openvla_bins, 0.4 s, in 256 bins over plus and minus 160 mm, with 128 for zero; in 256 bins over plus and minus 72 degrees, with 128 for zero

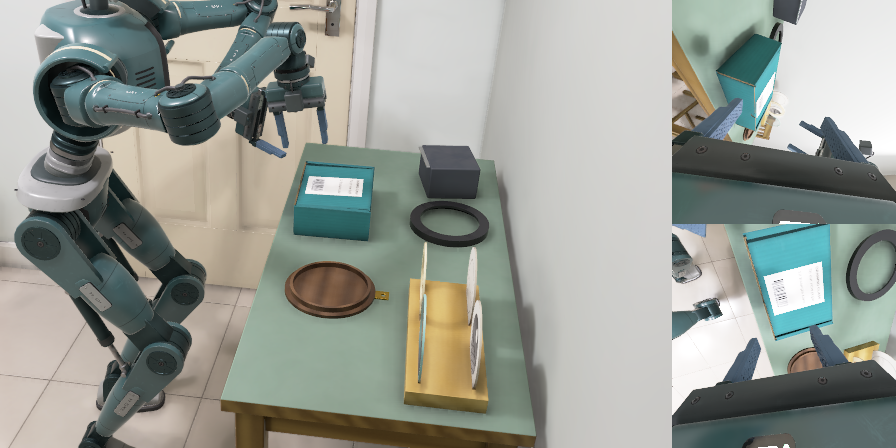R -63 -172 1582, 15 85 50, 99 -9 -14, 70. L -114 -211 1759, 80 46 -38, 23 -83 -51, 110. Base. Camera 858, 5 -86 -51

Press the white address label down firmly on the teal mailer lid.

127 127 126 128 128 128 254 128 128 128 128 128 128 255 128 128 128
